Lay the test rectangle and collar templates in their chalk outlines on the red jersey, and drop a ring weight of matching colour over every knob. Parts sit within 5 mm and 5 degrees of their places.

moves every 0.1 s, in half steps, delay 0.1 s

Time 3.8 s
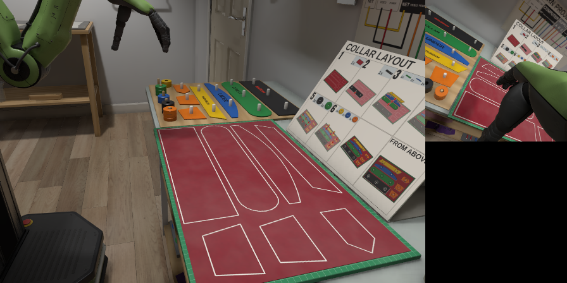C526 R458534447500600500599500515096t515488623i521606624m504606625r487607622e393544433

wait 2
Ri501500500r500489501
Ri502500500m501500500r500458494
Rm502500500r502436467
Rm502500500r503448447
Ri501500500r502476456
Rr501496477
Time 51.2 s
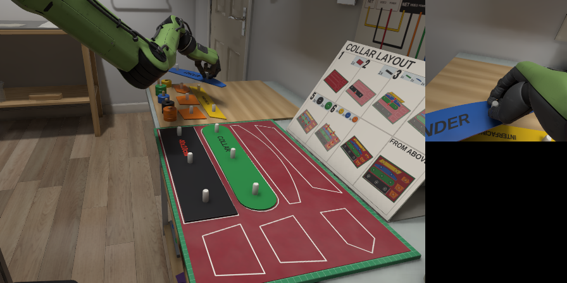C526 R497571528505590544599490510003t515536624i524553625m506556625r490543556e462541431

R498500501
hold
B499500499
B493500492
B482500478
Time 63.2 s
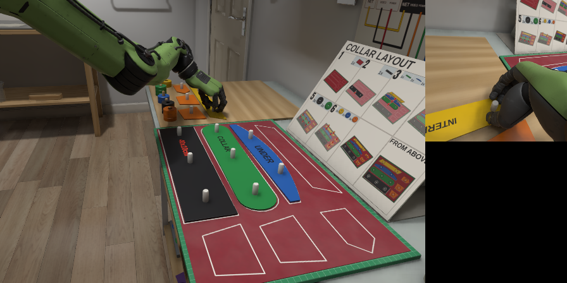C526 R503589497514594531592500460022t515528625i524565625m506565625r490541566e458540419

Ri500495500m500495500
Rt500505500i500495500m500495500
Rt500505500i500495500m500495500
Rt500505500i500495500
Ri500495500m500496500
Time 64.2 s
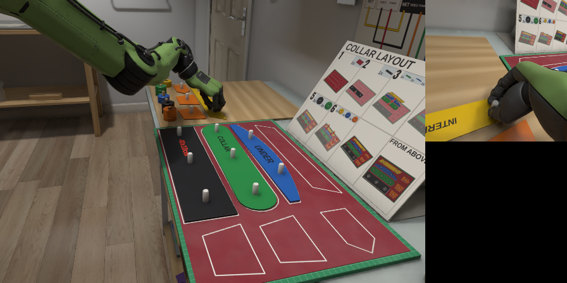C526 R503590497514594531592500460004t515537624i524555625m507558624r490541565e458540419

R500500500r500500497
R500494500500502500500t502511496i499495498r500500497
R500486500502504499500m500494498
R499470503501504497500r500500497
R498458501501504497500
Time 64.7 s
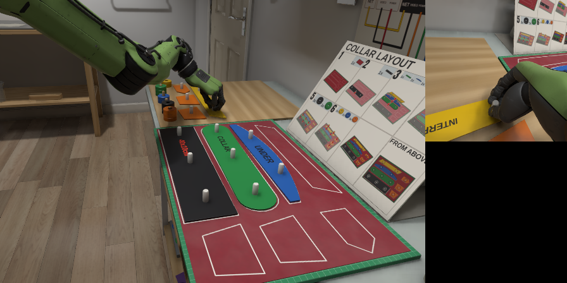C526 R503588497515594531591500458004t515538624i524555625m506558625r490541561e458540419

R498450501500502496500
R498446501500498494500m500495498r500501497
R498444501500496494500
R500446500502498493500
R500454500502502495500
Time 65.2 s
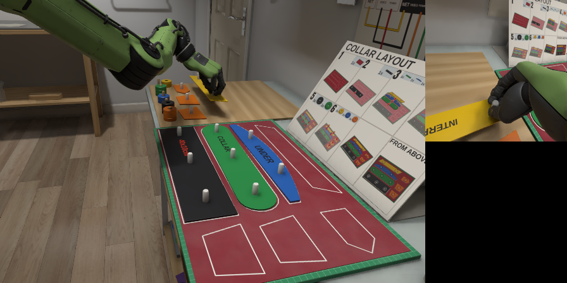C526 R503574497520593531591495459004t515538624i524555625m506558625r490542557e461537419

R498466501r500502499
R498480501500502500500
hold
R500498500
hold
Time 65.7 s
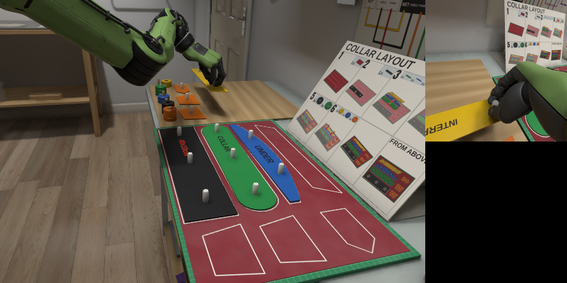C526 R503568497522593531590493457004t515538624i524555625m506558625r490544556e463535419

hold
hold
R499502509502494499500
R500502517502488499500
R499502526504480499500
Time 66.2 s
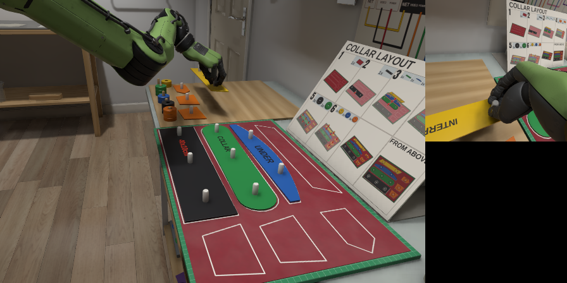C526 R503568498521592532591493460004t515538624i524555625m506558625r490544556e463535419

R501502536505476496500
R501502542507470495500
R500502551509468495500
R500506551507470497500
R502512551504474499500
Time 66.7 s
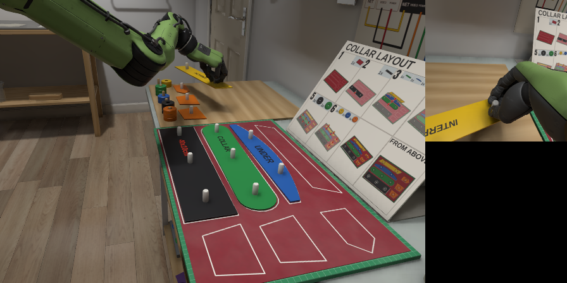C526 R504569509515590541598491483004t515538624i524555625m506558625r490544556e462535419

R501514538502480499500
R499514526502486499500
R500510511
hold
hold
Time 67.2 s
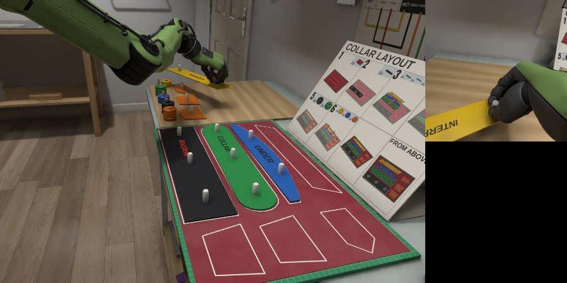C526 R504572516510590543599490497004t515538624i524555625m506558625r490544556e460536423

R498498501
B499500500
B491500500
B478500500
B462500500
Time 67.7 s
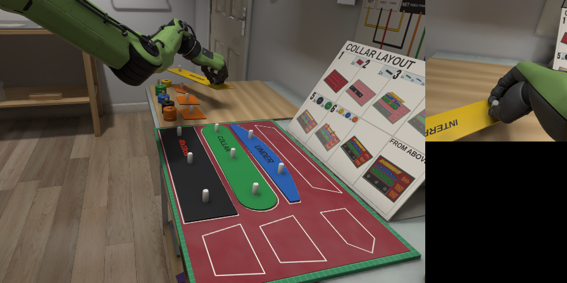C526 R504573515510590543599490496004t515538624i524555625m506558625r490544556e460536421

B451500500
B445500500
B445500500
B451500500
B461500501
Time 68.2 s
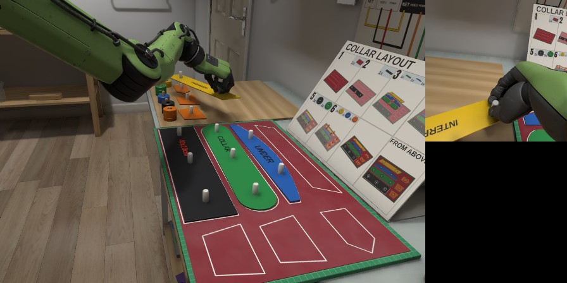C526 R508572487510589544599490496004t515538624i524555625m506558625r490544556e463536396

B476500501
B491500498
B498500489
B497500473
R502500499 B494500456
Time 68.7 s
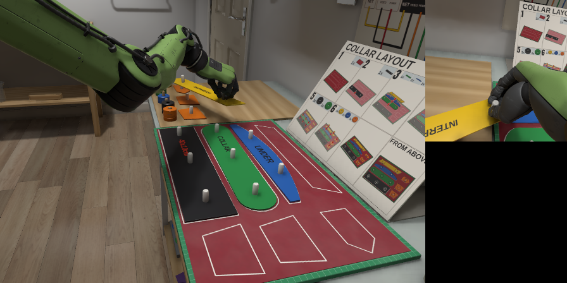C526 R511572476511590543599490495004t515538624i524555625m506558625r490544556e466536384

R505496491 B492500443
B490501435
B489501430
R498500501 B489501431
B490501436
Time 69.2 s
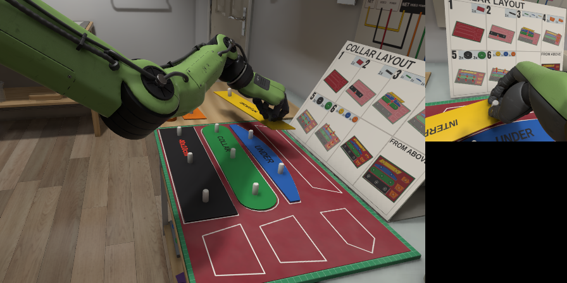C526 R542572434521590539596490472004t515538624i524555625m506558625r490544556e476536358

B492500445
R498498504 B494500457
B496500472
R497500506 B498500488
R496500504
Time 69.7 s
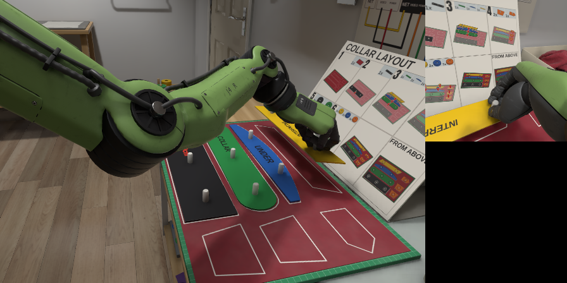C526 R558572401527589536590490457004t515538624i524555625m506558625r490544556e480536333

hold
hold
R500498500500500500500
hold
hold
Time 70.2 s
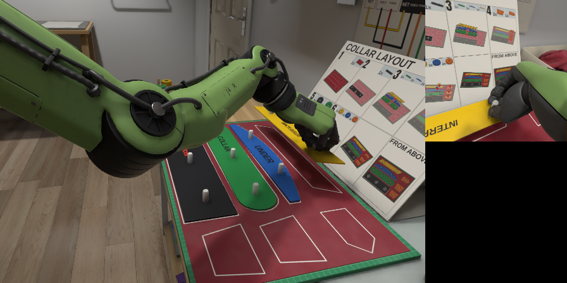C526 R557572401527590536590490457004t515538624i524555625m506558625r490544556e480536333

hold
R504510501500500503500
R508522503501500504500
R511536506501500507500
R511542506500500508500
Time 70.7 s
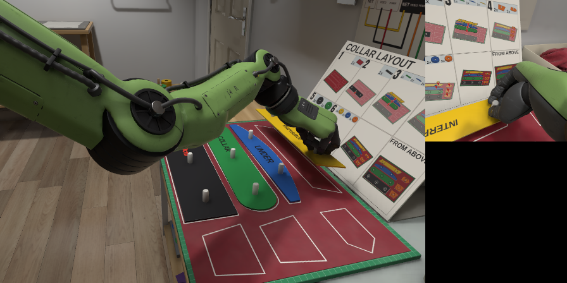C526 R559575402525590536590492457004t515538624i524555625m506558625r490544556e480536335

R510544507500500508500
R507544507501500507500
R503536506501500507500
R500524503t501510497m500494498
R500512503500498503500
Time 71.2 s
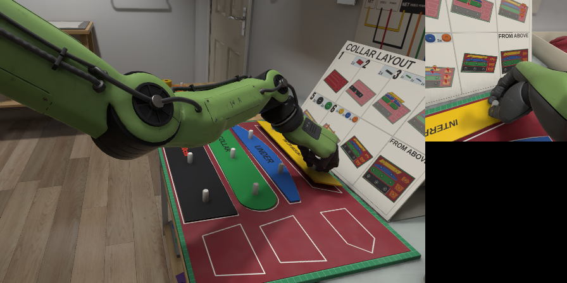C526 R560586403518592535590499457004t515538624i524555625m506558625r490544556e478536342

hold
hold
hold
R499500499501500499500
R499500499503500497500
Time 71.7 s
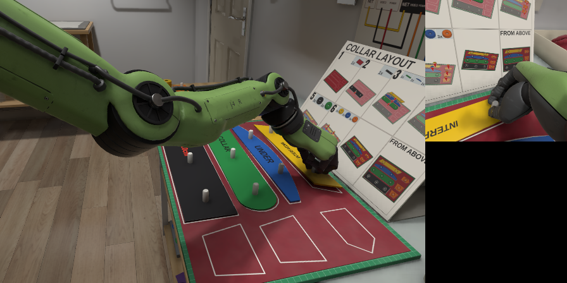C526 R560587403517592535591499458004t514537624i524555625m506558625r490544556e478535343

R500500500506500497500
R500500500t503511497
R500506500
R499510501
R499508501
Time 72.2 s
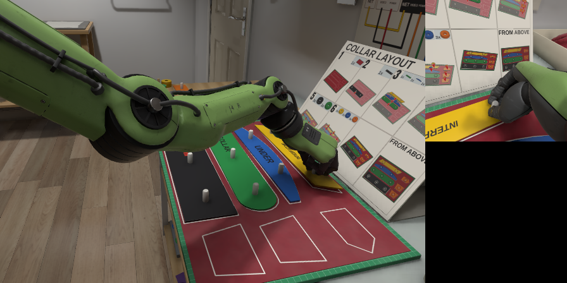C526 R560588403519591537591499458004t514537625i524555625m506558625r490544556e477536342

hold
hold
hold
hold
R500502500
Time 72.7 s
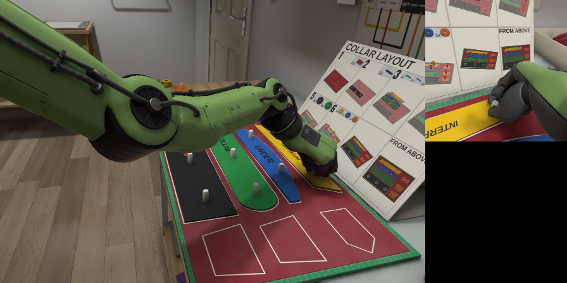C526 R560589403519591538591499458004t515538625i524555625m506558625r490544556e477536342

hold
hold
hold
R500502500t501506499i500498500m500497499
Rt500499500i500499500m500499500
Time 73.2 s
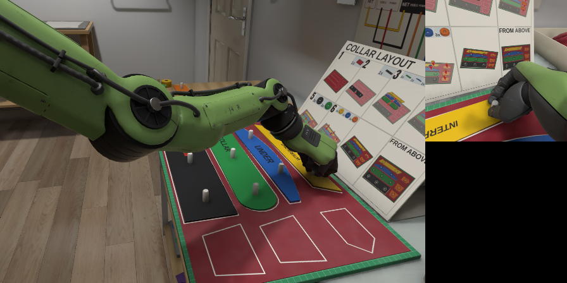C526 R560589403519591538591499458004t515538625i524555625m506558625r490544556e477536342

R499502501t500498500i500501500m500502500
Rt500497500i500503500m500503500
Rt500496499i500504499m500505500
Rt500492500i500508500m500509501r500499502
Ri500508500m500510501r500499505
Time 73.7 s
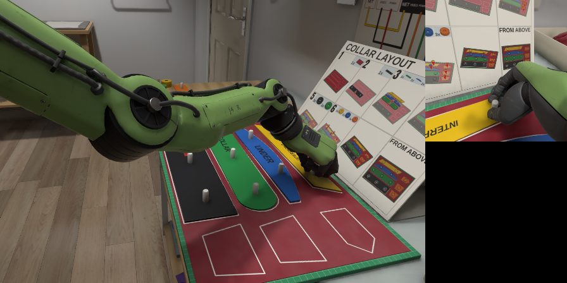C526 R560589403519591538591499458011t515534624i524559625m506560624r490544556e477536342

Rt500496500i500505500m500510501r500499505
Rm500508502r500499505
Rr500499505
R500492500500502500500r500499504
R500478500500506500500i500501501r500499504
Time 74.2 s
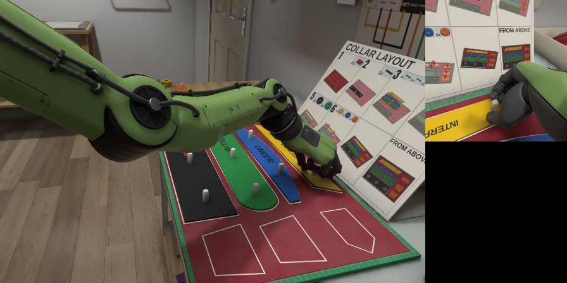C526 R560589403519591538591499458024t515529624i524565625m506570625r490541563e477537342

R496456499499510501500m500498500r500499502
R487436496494514503500m500494499
R476440490487512507500
R465462484477508514500
R462484481471500516500m500498500
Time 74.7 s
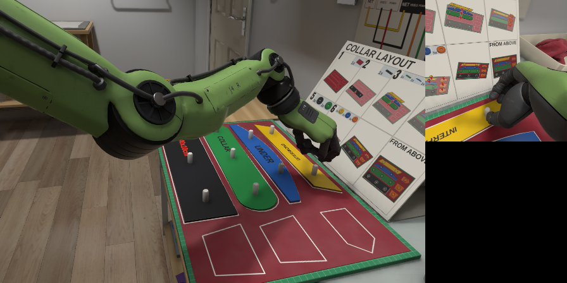C526 R557577401519594530586499449023t515528624i524566626m506567625r490540566e479535341

R465494484470492518500
R465500484471488516500
R462502481473486515500
R459502478477490514500
R462502478486500508500
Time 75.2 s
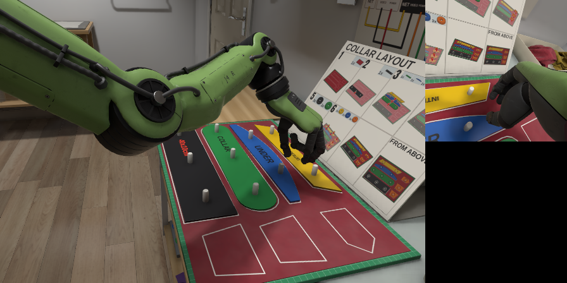C526 R546576395503600505590500457022t515528624i524566626m506565625r490540566e478535343

R471502484493506504500
hold
hold
hold
R500500500
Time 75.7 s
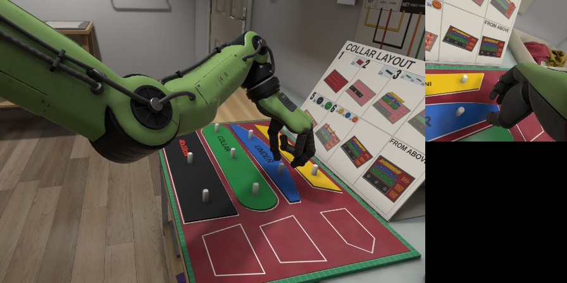C526 R541576392500600500589500455022t515528624i524566626m506565625r490540566e478536341

hold
hold
R500498500
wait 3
B500500503
B501500512
B501500525
R498500504 B502500539
B503500550
